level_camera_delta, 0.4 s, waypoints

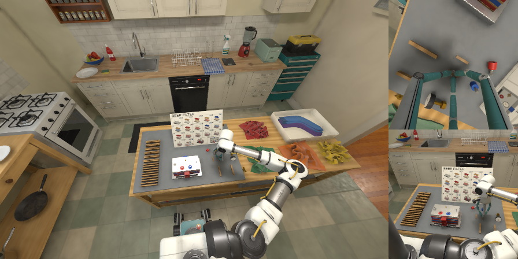R 194 958 450, 0 100 0, -13 0 99, 9, tips 0 -12 199, 8 5 200, -9 5 200. Base. Camera 1002, 0 80 61, 100 0 0

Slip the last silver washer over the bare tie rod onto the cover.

R368401446500458500491t500506498i492495497m508495497 B500500500
